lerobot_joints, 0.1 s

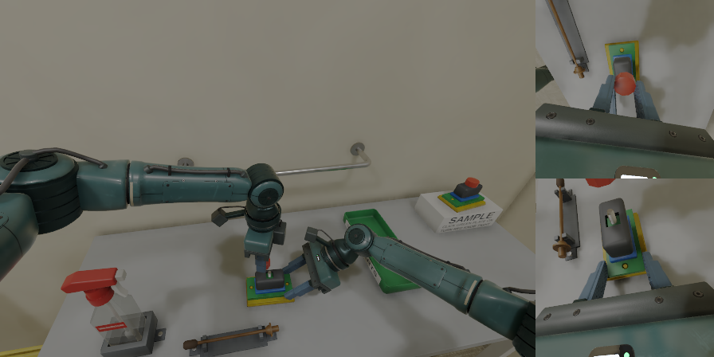R joints 44 32 -67 74 104 -56 -79, 465 -51 828, -8 75 -65, 99 10 0, 53. L joints 85 13 -103 84 87 -76 149, 462 9 923, -1 0 -100, 98 -22 -1, 30. Torso joints 462. Base. Head 0 37. Camera 116 0 1405, 80 0 -60, 0 -100 0
{"right_j1.pos": 44.4, "right_j2.pos": 31.6, "right_j3.pos": -67.2, "right_j4.pos": 73.9, "right_j5.pos": 104.4, "right_j6.pos": -56.4, "right_j7.pos": -78.6, "right_grip.pos": 48, "left_j1.pos": 85.4, "left_j2.pos": 12.7, "left_j3.pos": -103.3, "left_j4.pos": 83.9, "left_j5.pos": 87.3, "left_j6.pos": -75.7, "left_j7.pos": 149.5, "left_grip.pos": 28, "t1.pos": 462.0, "forward.pos": 0.0, "left.pos": 0.0, "turn_left.pos": 0.0, "pan.pos": -0.1, "tilt.pos": 36.6}

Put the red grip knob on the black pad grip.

{"right_j1.pos": 44.4, "right_j2.pos": 31.6, "right_j3.pos": -67.2, "right_j4.pos": 74.0, "right_j5.pos": 104.3, "right_j6.pos": -56.3, "right_j7.pos": -78.5, "right_grip.pos": 39, "left_j1.pos": 85.4, "left_j2.pos": 12.7, "left_j3.pos": -103.4, "left_j4.pos": 83.9, "left_j5.pos": 87.2, "left_j6.pos": -75.6, "left_j7.pos": 149.4, "left_grip.pos": 0, "t1.pos": 461.5, "forward.pos": 0.2, "left.pos": 0.0, "turn_left.pos": 0.0, "pan.pos": 0.0, "tilt.pos": 36.7}
